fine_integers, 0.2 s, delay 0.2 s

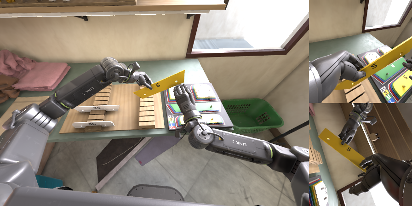R 499 -81 185, 89 -6 -45, 41 54 74, 65, tips 12 0 104, 17 78 106, 3 79 105, -10 79 102, -23 80 90. L 549 56 182, -17 -66 -74, -98 4 18, 0, tips 13 -34 104, 21 -45 105, 5 -45 105, -8 -35 47, -18 -35 43. Base. Head 4 51. Camera 130 6 583, 63 5 -78, 8 -100 0
49927,-8125,18475,10323,18084,5645,6540,1223,45,10449,1744,7821,10551,341,7869,10504,-1046,7887,10210,-2289,8001,8980,54914,5645,18205,17572,-17133,4783,0,1281,-3358,10416,2054,-4491,10545,530,-4537,10498,-810,-3540,4711,-1835,-3476,4266,0,0,0,760,8899

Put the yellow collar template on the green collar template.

51027,-4833,20418,8559,16597,6228,6570,1224,35,10449,1740,7835,10549,344,7917,10503,-1042,7869,10208,-2289,8012,8995,56246,-913,18348,16537,-17088,5100,0,1412,-4972,9809,1780,-3514,10139,437,-3756,10089,-816,-3553,4694,-1810,-3479,4262,4,-14,-2,780,8902
